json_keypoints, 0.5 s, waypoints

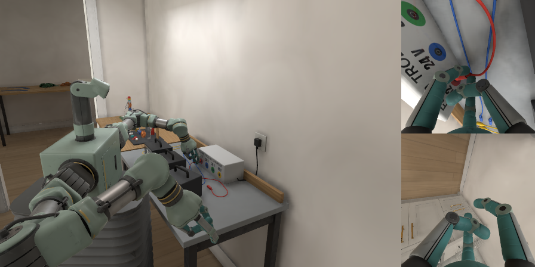R 447 -330 216, 57 10 -82, 81 14 57, 31, tips 0 29 102, 19 10 146, -18 10 147. L 412 518 45, 37 10 -92, -79 -49 -37, 16, tips 0 -29 103, 11 2 146, -8 3 144. Base. Camera 415 -907 685, 2 95 -31, 100 -1 1
{"right": {"points": [379.3, -341.9, 313.9, 426.7, -333.3, 201.1, 467.7, -326.0, 230.3], "thumb": [0.0, 28.5, 102.2], "index": [18.5, 10.1, 146.3], "middle": [-18.0, 10.2, 146.8]}, "left": {"points": [367.7, 505.9, 155.9, 398.1, 509.0, 38.5, 426.6, 526.5, 51.8], "thumb": [0.0, -28.7, 102.7], "index": [10.8, 1.6, 145.7], "middle": [-8.0, 2.6, 144.3]}, "base": [0.0, 0.0, 0.000]}

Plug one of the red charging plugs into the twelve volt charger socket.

{"right": {"points": [379.8, -341.8, 313.8, 426.9, -333.2, 200.9, 468.1, -325.9, 230.2], "thumb": [0.0, 28.4, 101.5], "index": [18.0, 9.6, 145.6], "middle": [-17.9, 10.2, 146.9]}, "left": {"points": [371.5, 508.8, 156.3, 398.3, 509.7, 37.0, 436.0, 533.1, 55.2], "thumb": [0.0, -28.7, 102.6], "index": [-14.1, -12.4, 136.6], "middle": [1.3, -18.4, 145.1]}}
